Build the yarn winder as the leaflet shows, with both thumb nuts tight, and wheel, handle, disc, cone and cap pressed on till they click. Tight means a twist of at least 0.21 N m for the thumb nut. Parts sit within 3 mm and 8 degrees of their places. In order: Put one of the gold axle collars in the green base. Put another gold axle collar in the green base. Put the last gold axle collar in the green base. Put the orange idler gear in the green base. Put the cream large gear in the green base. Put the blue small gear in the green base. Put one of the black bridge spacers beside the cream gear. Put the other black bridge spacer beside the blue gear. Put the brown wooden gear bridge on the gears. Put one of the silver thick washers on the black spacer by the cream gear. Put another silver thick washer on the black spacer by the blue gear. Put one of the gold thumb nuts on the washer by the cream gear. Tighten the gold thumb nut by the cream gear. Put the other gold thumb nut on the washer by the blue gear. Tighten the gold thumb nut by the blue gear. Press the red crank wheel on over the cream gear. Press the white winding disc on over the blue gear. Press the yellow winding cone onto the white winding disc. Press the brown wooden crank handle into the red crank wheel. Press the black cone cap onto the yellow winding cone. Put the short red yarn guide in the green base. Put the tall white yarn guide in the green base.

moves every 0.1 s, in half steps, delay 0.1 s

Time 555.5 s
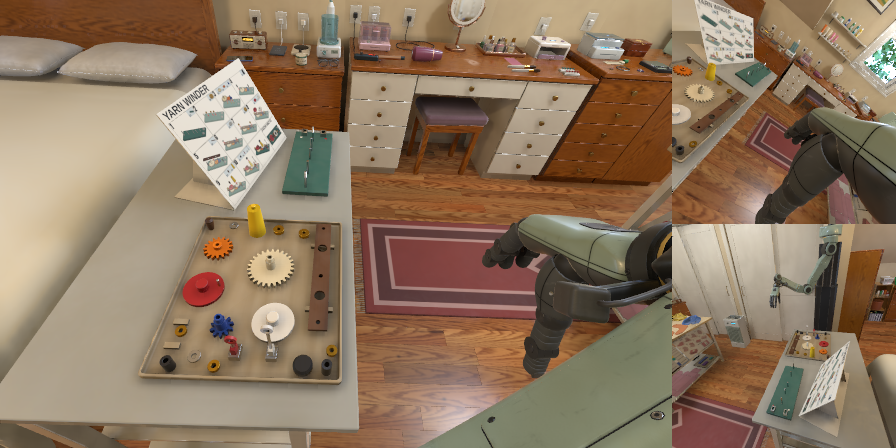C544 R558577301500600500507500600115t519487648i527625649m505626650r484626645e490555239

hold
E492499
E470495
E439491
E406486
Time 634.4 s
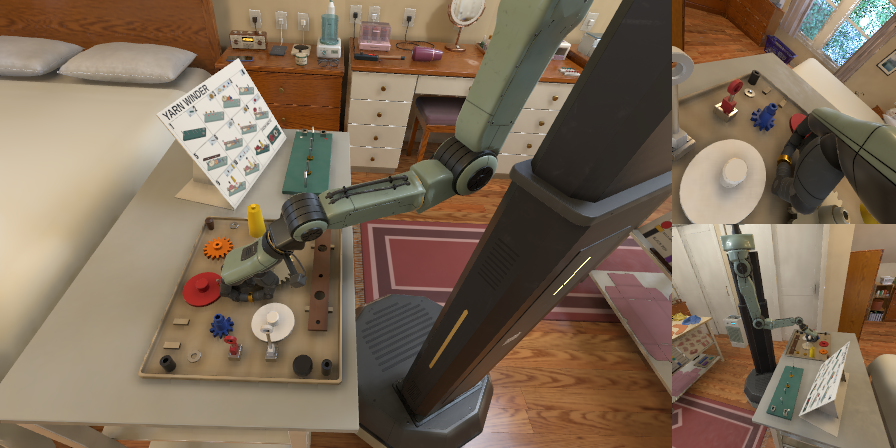C544 R463653349500600500400500495000t523541628i525566631m508554575r487552568e572587388

Rt500492501i499511500m500499506r500498505
Rt499489502i498513500m500498509r500499506
Rm500498509r500499506
Rt499497500i499505500m500500507r500499506
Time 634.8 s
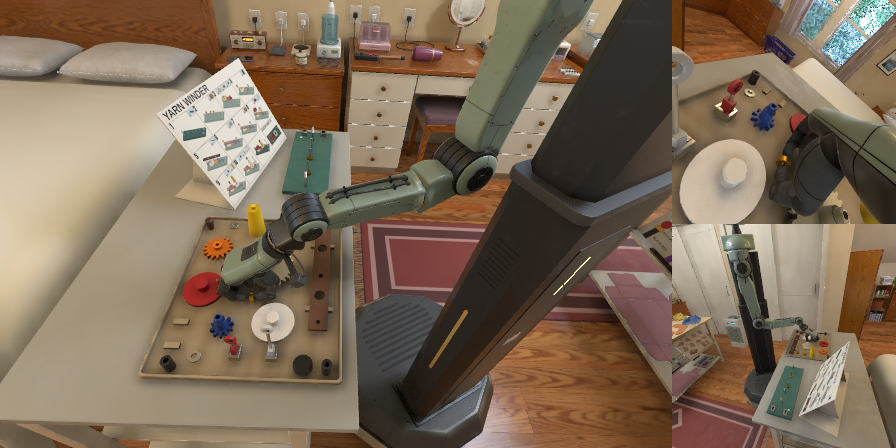C544 R463653349500600500400500495012t523533629i524576631m508552581r487551572e572587388

Rt500501499m500501505r500498505
R500496500m500501504r500498504
R500492500
R500488500
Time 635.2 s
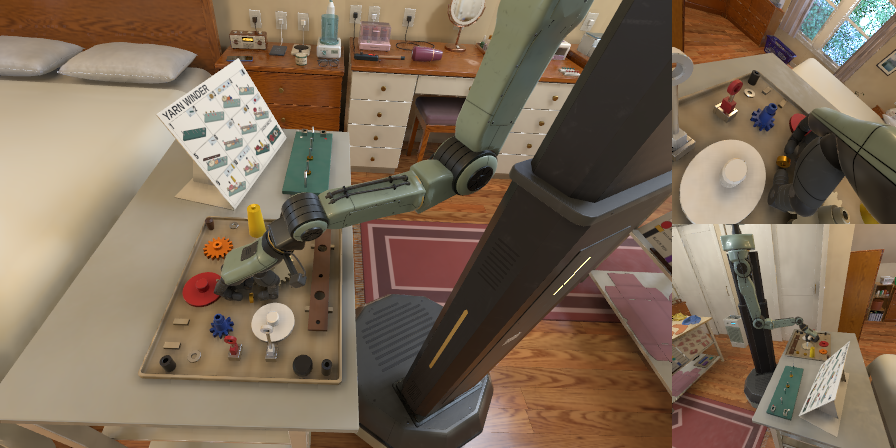C544 R463653349500600500400500495016t522531629i523581631m508552588r487549578e572587388

R500488500r500500501
R500492500
hold
R500498500
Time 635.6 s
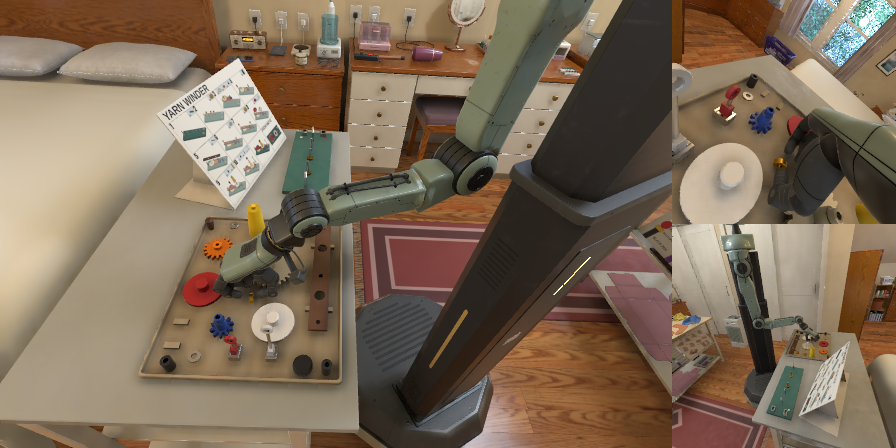C544 R463651349500600500400500495016t522531629i523581631m508552589r487548580e572587388

hold
hold
R494504498
R485506496
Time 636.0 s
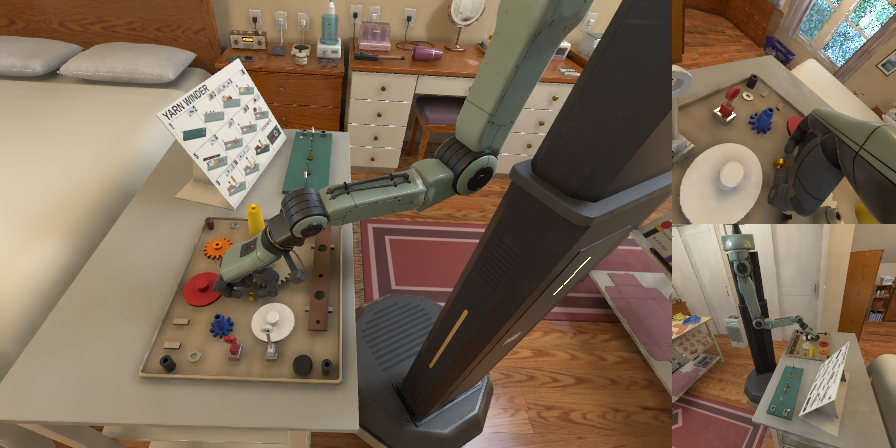C544 R463650349500600500400500495016t522531629i523581631m508552589r487548580e572587388

R484504497
R487500500
R490500500
R490500500
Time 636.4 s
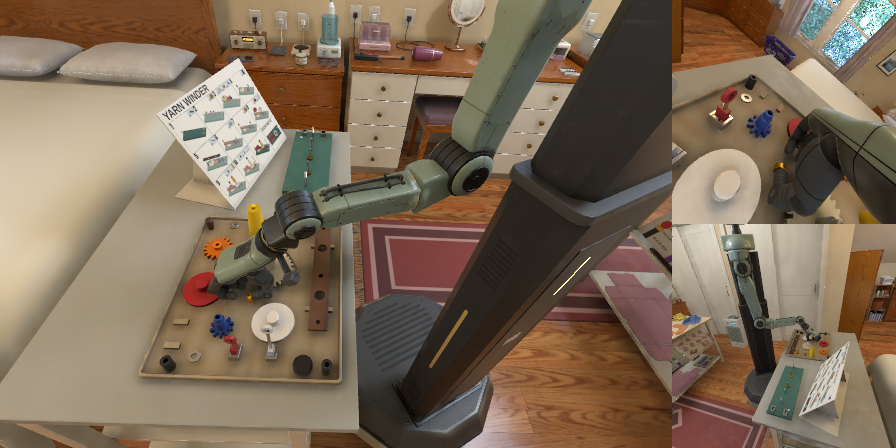C544 R460651348500600500400500495016t522531629i523581631m508552589r487548580e569586387

R490500500
R490498500
R494494501
R497488500
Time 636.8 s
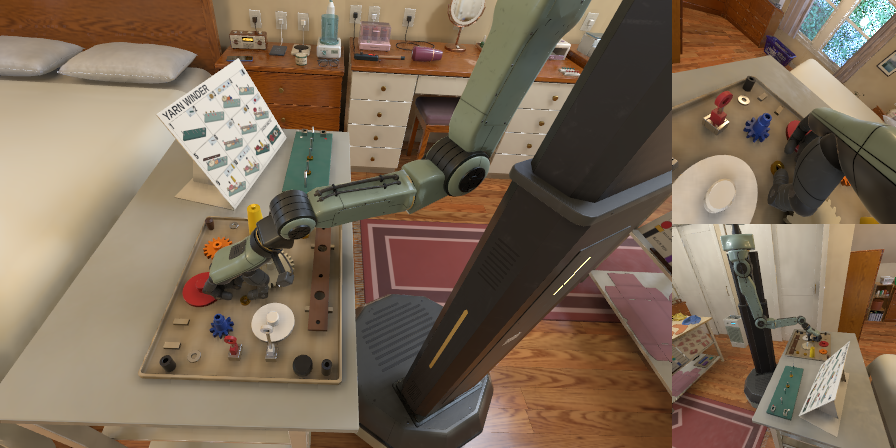C544 R458651348500600500400500495016t522531629i523581631m508552589r487548580e567586386

R500482500
R503478500t500502500i500498500
R507476501t500502499i500498499r500500499
R512476502t500504499i501496499m500500497r500500497
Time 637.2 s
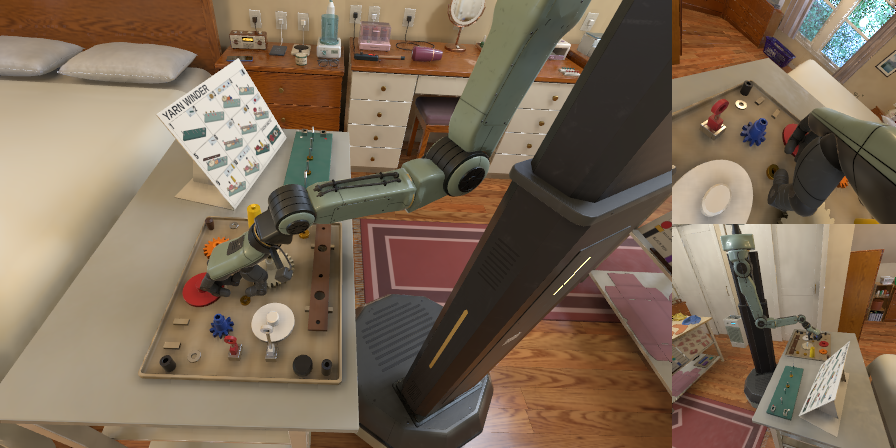C544 R458648348500600500400500495016t522532629i523581631m508552589r487548580e567586386

R510476500t500499500i500499500m499500500r500499500
R507476501t500501500i500498500m500500499r500500501
Rt500500501i500501501m500500502
R500496500i500501500
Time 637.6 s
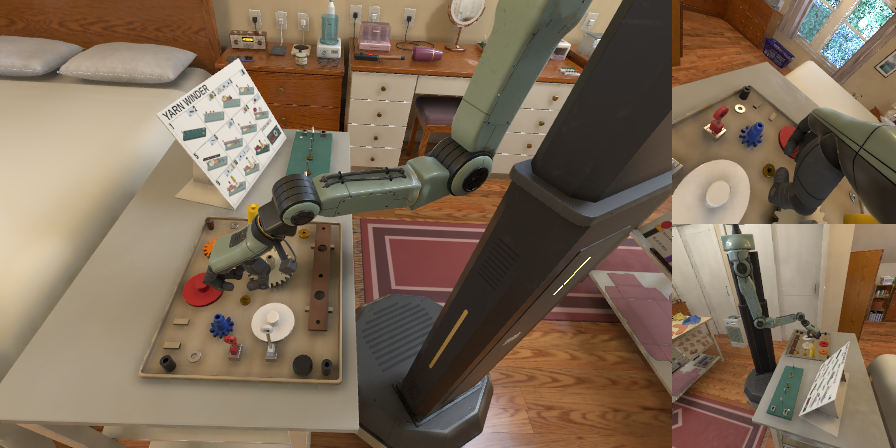C544 R460642348500600500400500495013t522533628i523578630m508552588r487548579e569586387

hold
hold
R500500500500494500500t500500499
R500500500500488500500i500499500
